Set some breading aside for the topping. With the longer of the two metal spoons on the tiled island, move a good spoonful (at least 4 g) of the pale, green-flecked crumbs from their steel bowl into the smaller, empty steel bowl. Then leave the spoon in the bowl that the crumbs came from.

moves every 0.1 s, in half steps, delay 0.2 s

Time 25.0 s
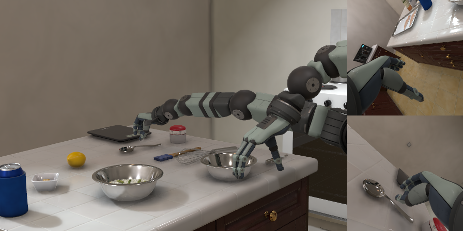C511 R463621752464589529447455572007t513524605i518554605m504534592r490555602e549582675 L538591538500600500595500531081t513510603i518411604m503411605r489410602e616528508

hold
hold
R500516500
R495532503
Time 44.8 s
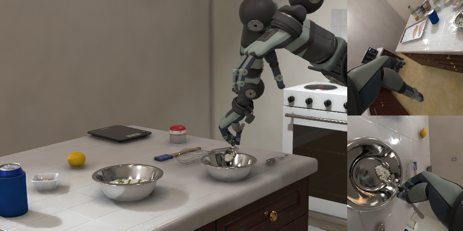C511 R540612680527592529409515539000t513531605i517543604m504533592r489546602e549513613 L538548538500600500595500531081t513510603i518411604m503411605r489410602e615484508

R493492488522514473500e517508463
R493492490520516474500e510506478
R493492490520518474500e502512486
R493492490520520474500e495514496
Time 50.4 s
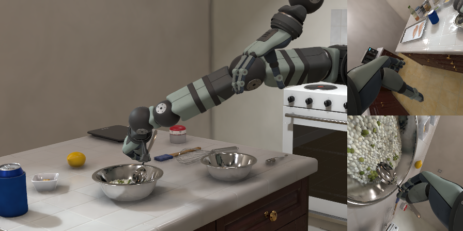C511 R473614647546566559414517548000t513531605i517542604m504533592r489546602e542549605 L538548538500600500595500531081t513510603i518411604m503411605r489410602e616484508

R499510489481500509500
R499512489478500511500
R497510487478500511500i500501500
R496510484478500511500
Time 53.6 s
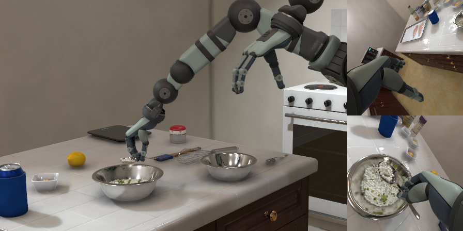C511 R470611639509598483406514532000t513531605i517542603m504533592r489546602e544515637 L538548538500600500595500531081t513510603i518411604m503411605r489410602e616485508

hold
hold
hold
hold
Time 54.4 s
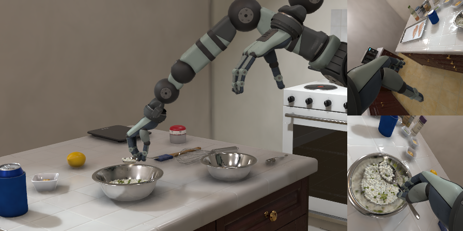C511 R471611640509598483406515532000t513531605i517542603m504533592r489546602e545514637 L538548538500600500595500531081t513510603i518411604m503411605r489410602e616485508

R576498540
R589498546500504500500
R598498550502504501500
R600498551502504501500e532468528
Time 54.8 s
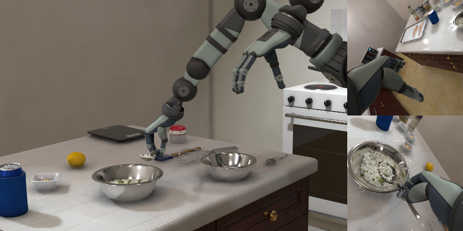C511 R485611648508598483407513534000t513531605i517542603m504533592r489546602e549507642 L538548539500600500595500531081t513510603i518411604m503411605r489410602e616484508

R600498551500504500500e531472531
R600498553500506500500
R601498553500506500500
R601500553500504500500
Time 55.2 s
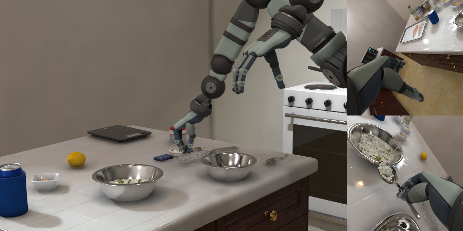C511 R503611658507598483408513537000t513531605i517542603m504533592r489546602e556500648 L538547539500600500595500531081t513510603i518411604m503411605r489410602e616485508

R600500551500504500500
R598500550500504500500
R592500549502504501500e529496537
R581500543502504501500e511502520
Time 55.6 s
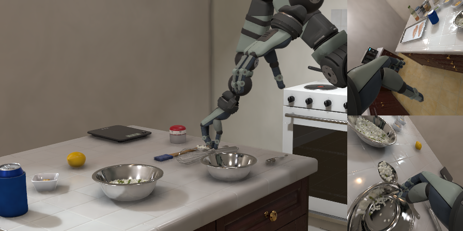C511 R526611671506598483409512541000t513531605i517542603m504533592r489546602e565496659 L538548539500600500595500531081t513510603i518411604m503411605r489410602e615484508

R565500535e509504519
R551502527500502500500e515506527
R534502518
R522502512
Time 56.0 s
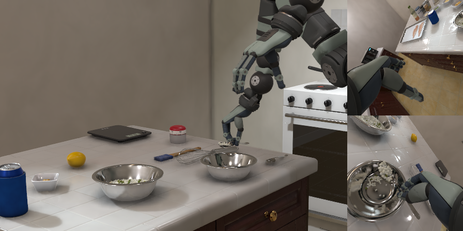C511 R541612680505598483410512543000t513531605i517542603m504533592r489546602e570495666 L538548538500600500595500531081t513510603i518411604m503411605r489410602e615484508

R511502505505500497500
R506504502510500493500
R502506499515500490500
R501506498520500487500
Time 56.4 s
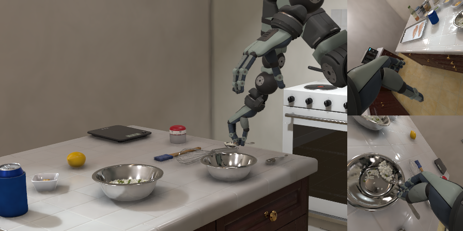C511 R544613682505599484411512543000t513531605i517542603m504533592r489546602e571496669 L538547539500600500595500531081t513510603i518411604m503411605r489410602e615485508

R501506498525500484500
R501506496528500481500
R500502494531500479500
R498498491533500478500
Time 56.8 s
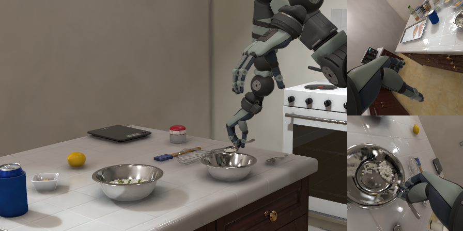C511 R545615683516599500412514545000t513531605i517542603m504533592r489546602e563497658 L538548538500600500595500531081t513510603i518411604m503411605r489410602e615485508

R496492491531500478500
R494488490529502477500
R494484490528504475500
R494486490525506472500
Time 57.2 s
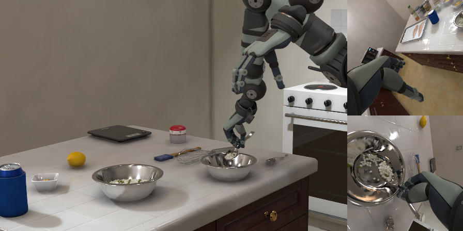C511 R544615682530593520414517549000t513531605i517542603m504533592r489546602e553501634 L538548538500600500595500531081t513510603i518411604m503411605r489410602e615484508

R493488490521508470500
R493490490519510468500
R492490492519512468500
R490490491517514469500
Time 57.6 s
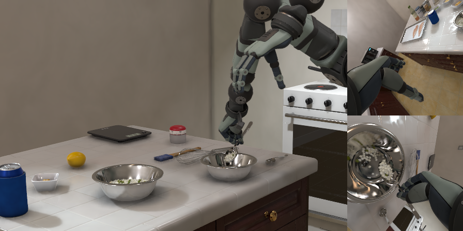C511 R543611680551579535422526557000t513531605i517542603m504533592r489546602e552507615 L538548538500600500595500531081t513510603i518411604m503411605r489410602e615484508

R493490490516518471500
R493492490514520471500i500499500
R493494490514522471500
R492494492512522470500
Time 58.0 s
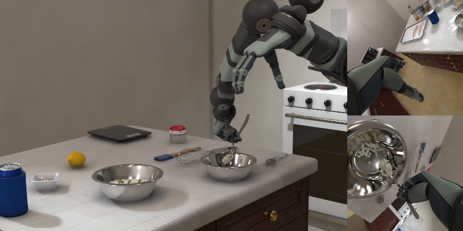C511 R541609678571560537436533569000t513531605i517542603m504533592r489546602e550514607 L538548538500600500595500531081t513510603i518411604m503411605r489410602e615484508

R494494492512524472500
R493494494511526474500
R494496492511526476500
R496496493510526478500
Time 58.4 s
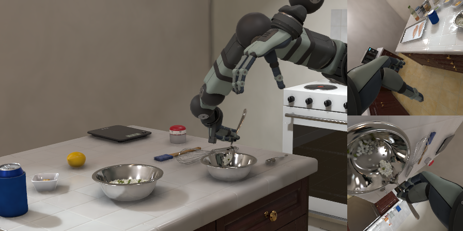C511 R540608676587541528456538581000t513531605i517543603m504533592r489546602e546524606 L538548538500600500595500531081t513510603i518411604m503411605r489410602e615484508

R497496495509524482500
R497496495508520486500
R499498498507514490500
R501498498504510493500
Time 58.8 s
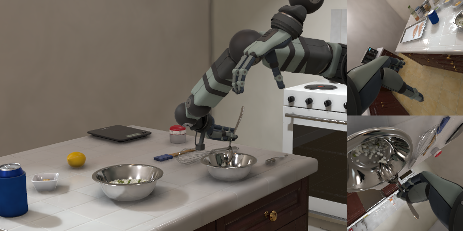C511 R538607674595526514476537590000t513531605i517543603m504533592r489546602e542534608 L538548538500600500595500531081t513510603i518411604m503411605r489410602e616484508

hold
hold
hold
hold
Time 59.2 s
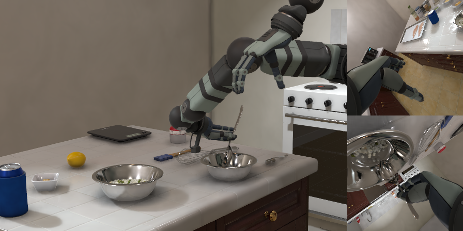C511 R538606674597521509484535592000t513531605i517543603m504533592r489546602e541539610 L538548538500600500595500531081t513510603i518411604m503411605r489410602e616484508

hold
R505480497497496503500
R506458493493492509500
R501442490490488514500
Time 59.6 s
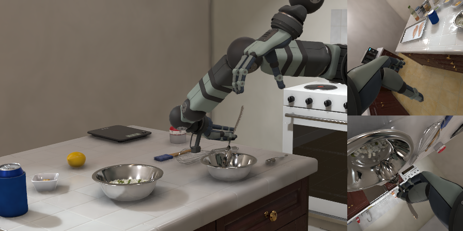C511 R538606674597522509483536592000t513531605i517542603m504533592r489546602e541539610 L538548538500600500595500531081t513510603i518411604m503411605r489410602e616484508

R496438486487484517500
R485454487488480520500
R473476486490478520500
R452492485490476520500
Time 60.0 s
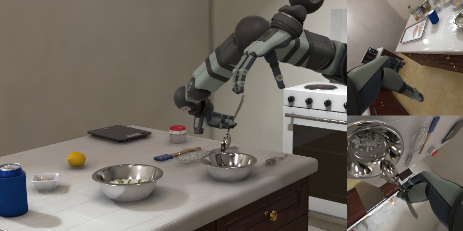C511 R538597672594531515473540588000t513531605i517542603m504533592r489546602e546525606 L538548538500600500595500531081t513510603i518411604m503411605r489410602e616484508

R436496482490474522500
R423498479492472523500
R416498474494472523500
R408500472496472522500
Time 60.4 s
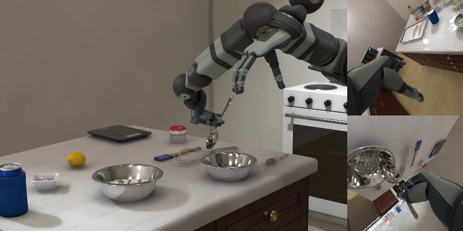C511 R526594669583548530450540577000t513531605i517543603m504533592r489546602e550518604 L538548538500600500595500531081t513510603i518411604m503411605r489410602e615484508

R404500471496474522500
R404502471497474520500
R404502473497476520500
R406502474499476518500
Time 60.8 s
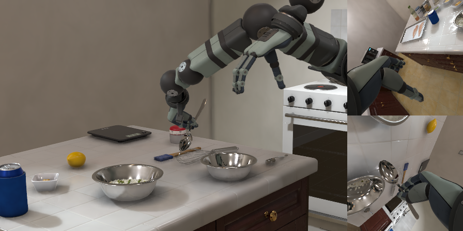C511 R505594663567560543430533564000t513531605i517543603m504533592r489546602e550518604 L538548538500600500595500531081t513510603i518411604m503411605r489410602e615484508

R409502475499478518500
R420500476498480516500
R433500481498484514500
R448500486499488510500
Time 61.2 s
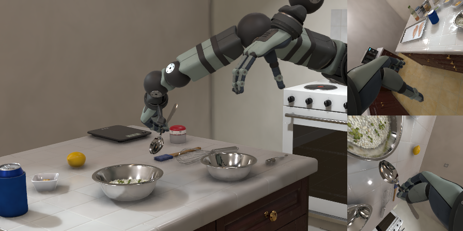C511 R485595658551569552417524551000t513531605i517543603m504533592r489546602e547524605 L538548538500600500595500531081t513510603i518411604m503411605r489410602e616484508

R465500490500490508500
R483498495
R497498497
hold
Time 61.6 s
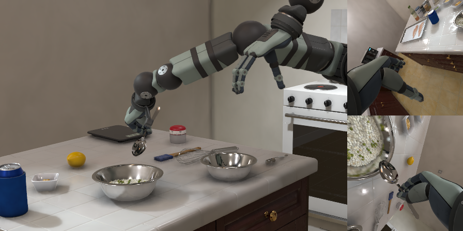C511 R474596655542572555412518543000t513531605i517543603m504533592r489546602e544529607 L538548538500600500595500531081t513510603i518411604m503411605r489410602e616484508

hold
hold
hold
R496506501503496497500
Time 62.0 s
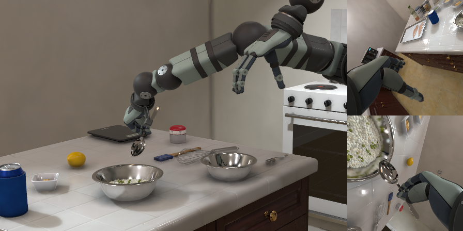C511 R474596655542572555412518543000t513531605i517543603m504533592r489546602e544529607 L538548538500600500595500531081t513510603i518411604m503411605r489410602e616484508

R487516503508490494500
R481528503511484491500
R479532500511484491500
R482538497510488493500
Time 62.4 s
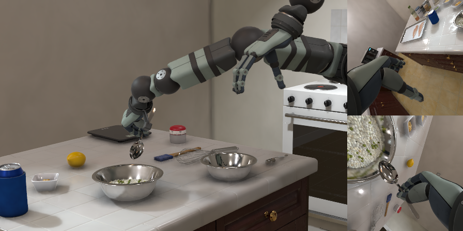C511 R472598655541569560410519540000t513531605i517543603m504533592r489546602e543532607 L538548538500600500595500531081t513510603i518411604m503411605r489410602e616484508

R488538492507492496500
R494540490505496497500
R497540487504500499500
R499536483504500499500
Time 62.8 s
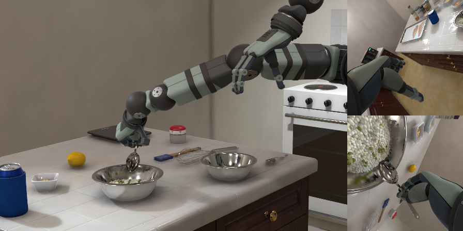C511 R467606654540563567408522534000t513531605i517543603m504533592r489546602e541543608 L538548538500600500595500531081t513510603i518411604m503411605r489410602e616484508

R499530481
R499522481
R501514482498500501500
R500508484491500504500i500498499
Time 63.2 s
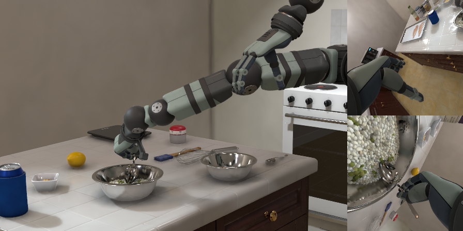C511 R466614651540561569409522534000t513531605i517543603m504533592r489546602e540552610 L538548538500600500595500531081t513510603i518411604m503411605r489410602e616484508

R499508487486500506500
R499510489481500507500
R499512487477500508500
R500512485477500508500
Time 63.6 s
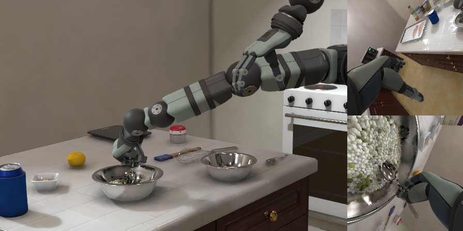C511 R465617648538567564408522532000t513531605i518542603m504533592r489546602e540553610 L538548538500600500595500531081t513510603i518411604m503411605r489410602e616484508

R499512481477500508500
R497512481479500507500r501500500
R497510481479500507500
R499510483482500505500
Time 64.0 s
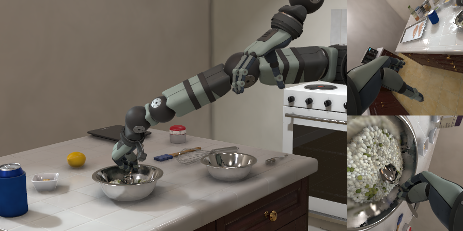C511 R464620644534578552407522529000t513531605i518542603m504533592r489546602e539548612 L538548538500600500595500531081t513510603i518411604m503411605r489410602e616484508

R500504484484500506500
R500500484488500505500
R502498484491500504500
R503496488491500502500
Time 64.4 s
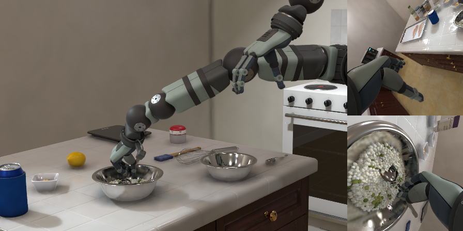C511 R463622640531585542406521526000t513531605i518542603m504533592r490547602e539545614 L538548538500600500595500531081t513510603i518411604m503411605r489410602e616484508

R503492490491500504500
R502488494488500505500
R503486497486500504500
R502484499484500506500
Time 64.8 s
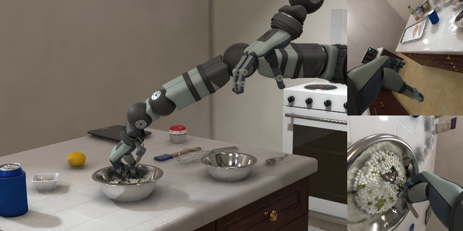C511 R463622637529588536405521525000t513531605i518542603m504533592r490547602e539542615 L538548538500600500595500531081t513510603i518411604m503411605r489410602e616484508

R504482501481500507500
R506482502479500507500
R505482504479500507500
R505484505479502507500
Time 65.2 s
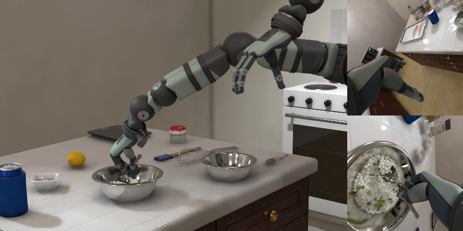C511 R462619637526593527405520522000t513531605i518542603m504533592r490547602e539536618 L538548538500600500595500531081t513510603i518411604m503411605r489410602e616484508

R506482508477502508500
R510480509477504508500
R515480513477506508500
R517480515477508508500
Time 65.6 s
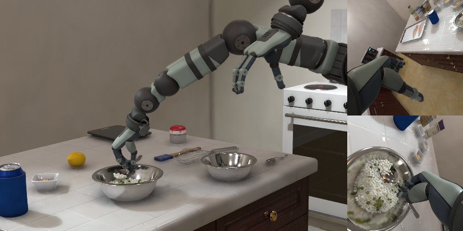C511 R463616638521597510404518520000t513531605i518542603m504533592r490547602e540528624 L538548538500600500595500531081t513510603i518411604m503411605r489410602e616484508

R518480517479508509500
R517482515483508508500
R514488510488506505500
R507492504493504502500
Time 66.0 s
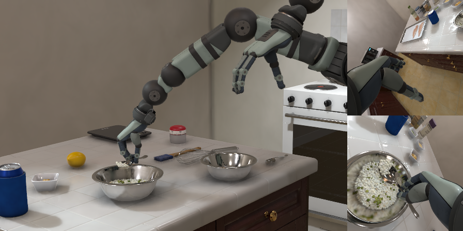C511 R465612641515599494404516523000t513531605i518542603m504533592r490547602e542521633 L538548539500600500595500531081t513510603i518411604m503411605r489410602e616484508

hold
hold
hold
hold
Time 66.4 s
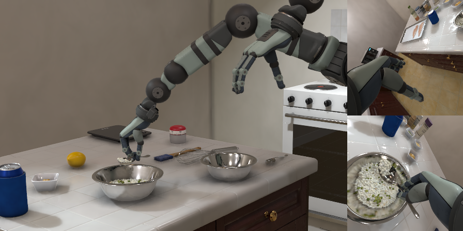C511 R466611642513598489404516524000t513531605i518542603m504533592r490547602e543518636 L538548538500600500595500531081t513510603i518411604m503411605r489410602e616484508

hold
hold
hold
hold
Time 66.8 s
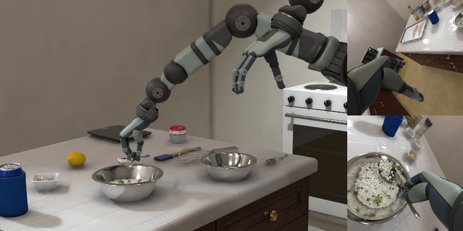C511 R466611642513598489404516524000t513531605i518542603m504533592r490547602e543518636 L538548539500600500595500531081t513510603i518411604m503411605r489410602e616484508

hold
hold
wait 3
R519498505
R536498514499502502500e509482498
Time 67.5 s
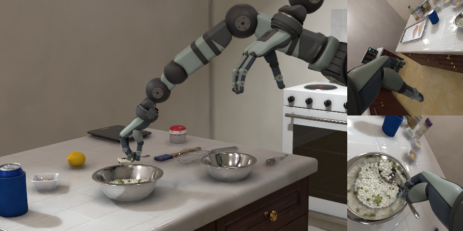C511 R466611642513598489404516524000t513531605i518542603m504533592r490547602e543518636 L538548539500600500595500531081t513510603i518411604m503411605r489410602e616484508

R554496523499504502500
R567496529498504499500
R581498537498506499500
R593500545498506499500
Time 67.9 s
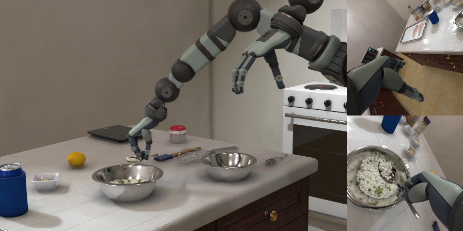C511 R474611645513599489405515526000t513531605i518542603m504533592r490547602e545514636 L538548538500600500595500531081t513510603i518411604m503411605r489410602e616484508

R601498549498506501500
R604498550498506499500
R605500548498508499500
R605500548500508500500
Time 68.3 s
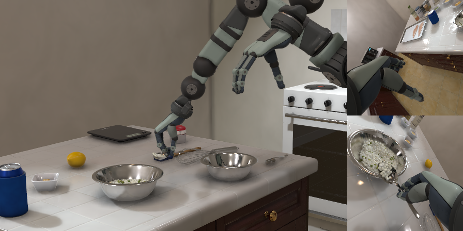C511 R493611655512598486406515530000t513531605i518542603m504533592r490547602e551505642 L538548538500600500595500531081t513510603i518411604m503411605r489410602e616484508

R606498550500508500500
R604498550498506499500
R604498550498506499500
R603500549498508499500
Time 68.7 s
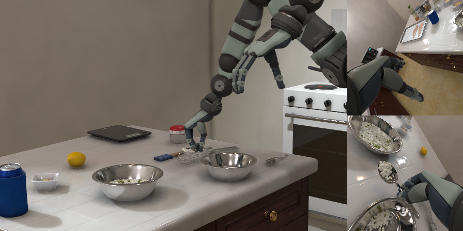C511 R511612664511598485407515534000t513531605i518542603m504533592r490547602e558499650 L538548538500600500595500531081t513510603i518411604m503411605r489410602e615484508

R595500545500508500500
R587500539500506500500e526496534
R570498532500504500500e518498524
R553498525e517500521
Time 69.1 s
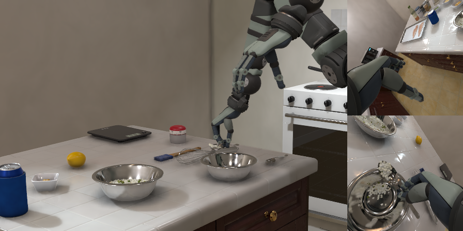C511 R534612676510598484409516539000t513531605i518542603m504533592r490547602e567495662 L538547539500600500595500531081t513510603i518411604m503411605r489410602e615485508

R534498518501502498500e514500518
R522500510
R511502505505500497500
R506504502510500494500
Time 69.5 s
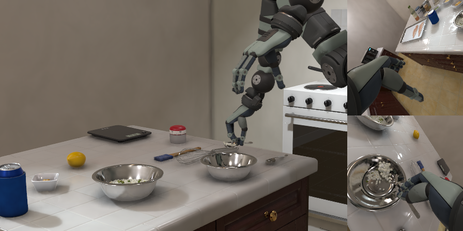C511 R544612681510598483410516541000t513531605i518542603m504533592r490547602e571495666 L538547538500600500595500531081t513510603i518411604m503411605r489410602e615485508

R502504501515500490500
R501504498518500486500
R501506496523500484500
R501506496528500481500
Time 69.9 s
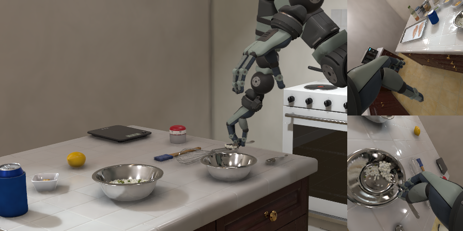C511 R545613682515598491411518543000t513531605i518542603m504533592r490547602e568495663 L538548539500600500595500531081t513510603i518411604m503411605r489410602e615484508

R498504493533500480500
R496500491533500478500
R497494489531500478500
R496488491530502475500
